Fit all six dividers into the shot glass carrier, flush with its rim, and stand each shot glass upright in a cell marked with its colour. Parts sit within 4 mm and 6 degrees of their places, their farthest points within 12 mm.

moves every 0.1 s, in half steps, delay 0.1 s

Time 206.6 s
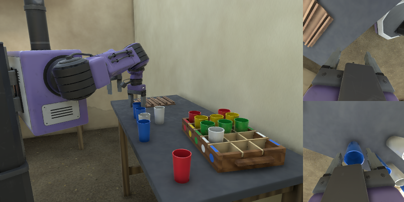C514 R478583539500600500582500443074e484511457 L441569577500600500442500418075e361532561

Re504510499
hold
hold
R502496499
R505476494 L500500500
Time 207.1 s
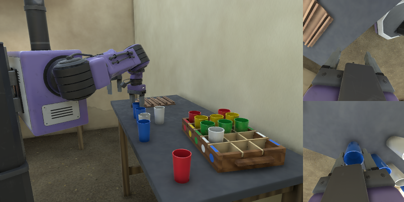C514 R478583539500600500582500443054e485512457 L441569577500600500442500418075e361532561

R511450487
R520416473
R530390460
R541378445
R550380433e552426429
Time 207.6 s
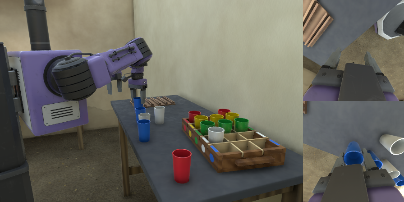C514 R481573536500600500582500443054e488504453 L441569577500600500442500418075e361532561

R563406417
R577434402
R587464389e576466390
R592482383e574478384
R595492379498500501500e569490380
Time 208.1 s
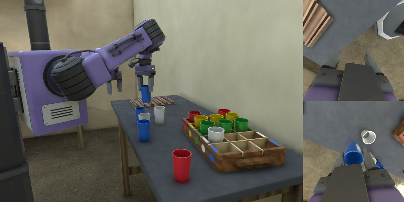C514 R493556520501600501582500443054e500492437 L441569577500600500442500418075e361532561

R593494377e559494380
R593498377e550500379
R593498377e541504380
R595498379e534510381
R595498379e526514384
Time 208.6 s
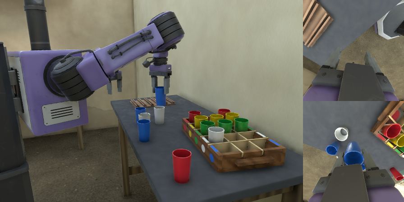C514 R512554497500600501582500443054e512490413 L441569577500600500442500418075e361532561

R595498379e519518384
R595498379e513522389
R593498377e507528391
R593498377
R596498377
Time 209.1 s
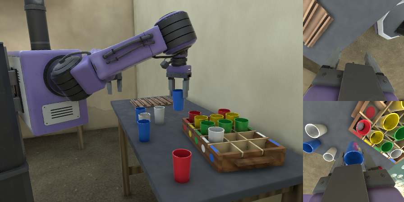C514 R530554473500600501582500443054e516494390 L441569577500600500442500418075e361532561

R596498377
R596498377e491532420
R593498377e489536424
R593500377e488536432
R593500377e487532442
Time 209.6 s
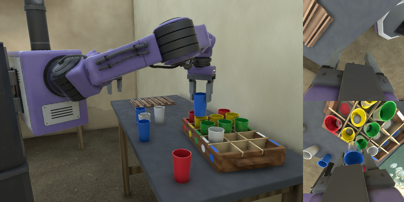C514 R549553450500600501582500443054e515500373 L441569577500600500442500418075e361532561

R595500379e487528452
R593506380e488526459
R589528385e491530467
R582552395
R566566414
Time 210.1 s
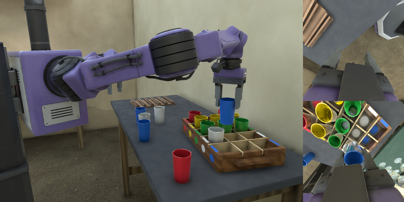C514 R567554427500600501582501443054e512506363 L441569577500600500442500418075e361532561

R550564436
R529546462
hold
hold
hold
